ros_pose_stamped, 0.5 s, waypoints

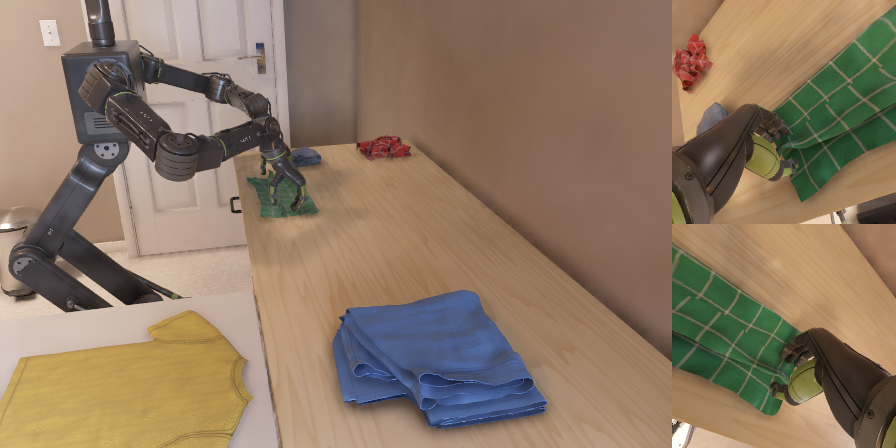R 471 -249 809, -30 0 -95, 95 0 -30, 41, tips 15 19 124, 21 75 125, 4 75 125, -13 75 122, -28 76 109. L 467 17 809, -31 1 -95, -95 -2 31, 41, tips 15 -19 124, 21 -74 125, 4 -75 125, -13 -75 122, -28 -76 109. Base. Camera 315 -1762 1423, 18 89 -41, 98 -20 -2
right_pose: {position: {x: 0.4708, y: -0.2487, z: 0.8086}, orientation: {x: -0.698, y: -0.699, z: 0.109, w: 0.107}}
right_gripper: {position: 0.0406}
right_thumb: {thumb_x: 0.0150, thumb_y: 0.0189, thumb_z: 0.1241}
right_index: {index_x: 0.0213, index_y: 0.0745, index_z: 0.1255}
right_middle: {middle_x: 0.0042, middle_y: 0.0745, middle_z: 0.1254}
right_ring: {ring_x: -0.0125, ring_y: 0.0749, ring_z: 0.1216}
right_little: {little_x: -0.0277, little_y: 0.0763, little_z: 0.1089}
left_pose: {position: {x: 0.4665, y: 0.0170, z: 0.8085}, orientation: {x: 0.705, y: -0.691, z: -0.118, w: 0.107}}
left_gripper: {position: 0.0406}
left_thumb: {thumb_x: 0.0150, thumb_y: -0.0189, thumb_z: 0.1243}
left_index: {index_x: 0.0210, index_y: -0.0742, index_z: 0.1253}
left_middle: {middle_x: 0.0039, middle_y: -0.0748, middle_z: 0.1249}
left_ring: {ring_x: -0.0126, ring_y: -0.0747, ring_z: 0.1217}
left_little: {little_x: -0.0276, little_y: -0.0762, little_z: 0.1089}
base: {forward: 0.0000, left: 0.0000, turn_left: 0.000}

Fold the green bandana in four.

right_pose: {position: {x: 0.4728, y: -0.2440, z: 0.8144}, orientation: {x: -0.678, y: -0.679, z: 0.200, w: 0.198}}
right_gripper: {position: 0.0400}
right_thumb: {thumb_x: 0.0149, thumb_y: 0.0195, thumb_z: 0.1241}
right_index: {index_x: 0.0212, index_y: 0.0739, index_z: 0.1251}
right_middle: {middle_x: 0.0043, middle_y: 0.0748, middle_z: 0.1249}
right_ring: {ring_x: -0.0127, ring_y: 0.0758, ring_z: 0.1221}
right_little: {little_x: -0.0279, little_y: 0.0762, little_z: 0.1092}
left_pose: {position: {x: 0.4684, y: 0.0126, z: 0.8144}, orientation: {x: 0.683, y: -0.672, z: -0.207, w: 0.199}}
left_thumb: {thumb_x: 0.0150, thumb_y: -0.0185, thumb_z: 0.1244}
left_index: {index_x: 0.0209, index_y: -0.0745, index_z: 0.1259}
left_middle: {middle_x: 0.0042, middle_y: -0.0746, middle_z: 0.1256}
left_ring: {ring_x: -0.0126, ring_y: -0.0744, ring_z: 0.1214}
left_little: {little_x: -0.0276, little_y: -0.0765, little_z: 0.1090}
base: {forward: 0.0004, left: 0.0000, turn_left: 0.000}
